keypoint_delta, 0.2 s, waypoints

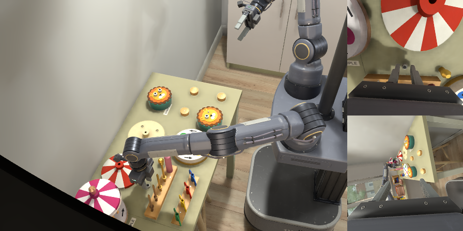R 206 1114 1413, -60 34 -73, 21 94 27, 80. L -217 1306 762, 7 100 -3, 39 0 92, 28. Camera 1336, -6 76 64, 100 8 0

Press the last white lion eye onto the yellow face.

R500500500 L500513499499500500499500500
